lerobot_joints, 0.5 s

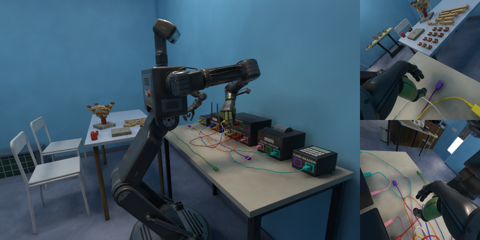R joints 98 13 -114 89 -63 104 42, 386 -110 149, 7 -15 -99, -85 -53 2, 25, tips 15 27 125, 24 67 126, 6 67 125, -10 40 66, -21 39 60. L joints 95 58 -123 101 -86 100 23, 337 398 77, 2 15 -99, 93 -38 -4, 25, tips 15 -27 124, 24 -67 125, 6 -67 125, -10 -40 66, -21 -39 60. Torso joints 425. Base. Camera -274 -994 444, 35 91 -24, 93 -37 -5
{"right_j1.pos": 98.4, "right_j2.pos": 12.7, "right_j3.pos": -113.6, "right_j4.pos": 88.9, "right_j5.pos": -62.6, "right_j6.pos": 103.5, "right_j7.pos": 42.4, "right_grip.pos": 26, "right_thumb_x.pos": 14.9, "right_thumb_y.pos": 26.7, "right_thumb_z.pos": 124.7, "right_index_x.pos": 23.5, "right_index_y.pos": 66.9, "right_index_z.pos": 125.8, "right_middle_x.pos": 6.4, "right_middle_y.pos": 66.9, "right_middle_z.pos": 125.4, "right_ring_x.pos": -9.8, "right_ring_y.pos": 39.9, "right_ring_z.pos": 66.3, "right_little_x.pos": -21.4, "right_little_y.pos": 38.8, "right_little_z.pos": 59.9, "left_j1.pos": 94.7, "left_j2.pos": 57.5, "left_j3.pos": -123.0, "left_j4.pos": 101.4, "left_j5.pos": -85.9, "left_j6.pos": 100.3, "left_j7.pos": 23.3, "left_grip.pos": 26, "left_thumb_x.pos": 14.6, "left_thumb_y.pos": -27.1, "left_thumb_z.pos": 124.4, "left_index_x.pos": 23.7, "left_index_y.pos": -67.1, "left_index_z.pos": 125.0, "left_middle_x.pos": 6.3, "left_middle_y.pos": -67.0, "left_middle_z.pos": 125.5, "left_ring_x.pos": -9.8, "left_ring_y.pos": -40.4, "left_ring_z.pos": 66.2, "left_little_x.pos": -20.9, "left_little_y.pos": -39.2, "left_little_z.pos": 59.6, "t1.pos": 425.4, "forward.pos": 0.0, "left.pos": 0.0, "turn_left.pos": 0.0}

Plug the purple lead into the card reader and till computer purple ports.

{"right_j1.pos": 98.0, "right_j2.pos": 28.3, "right_j3.pos": -115.6, "right_j4.pos": 93.4, "right_j5.pos": -60.4, "right_j6.pos": 98.6, "right_j7.pos": 50.8, "right_grip.pos": 26, "right_thumb_x.pos": 15.1, "right_thumb_y.pos": 26.8, "right_thumb_z.pos": 124.2, "right_index_x.pos": 23.5, "right_index_y.pos": 66.8, "right_index_z.pos": 125.9, "right_middle_x.pos": 6.3, "right_middle_y.pos": 66.7, "right_middle_z.pos": 125.6, "right_ring_x.pos": -9.9, "right_ring_y.pos": 39.8, "right_ring_z.pos": 65.7, "right_little_x.pos": -21.0, "right_little_y.pos": 38.8, "right_little_z.pos": 60.2, "left_j1.pos": 92.3, "left_j2.pos": 57.0, "left_j3.pos": -120.4, "left_j4.pos": 92.4, "left_j5.pos": -78.4, "left_j6.pos": 99.0, "left_j7.pos": 29.6, "left_grip.pos": 26, "left_thumb_x.pos": 14.7, "left_thumb_y.pos": -26.8, "left_thumb_z.pos": 124.5, "left_index_x.pos": 23.7, "left_index_y.pos": -66.5, "left_index_z.pos": 125.0, "left_middle_x.pos": 6.3, "left_middle_y.pos": -67.2, "left_middle_z.pos": 125.6, "left_ring_x.pos": -9.9, "left_ring_y.pos": -40.5, "left_ring_z.pos": 65.7, "left_little_x.pos": -20.6, "left_little_y.pos": -39.3, "left_little_z.pos": 59.7, "t1.pos": 425.6, "forward.pos": 0.0, "left.pos": 0.0, "turn_left.pos": 0.0}
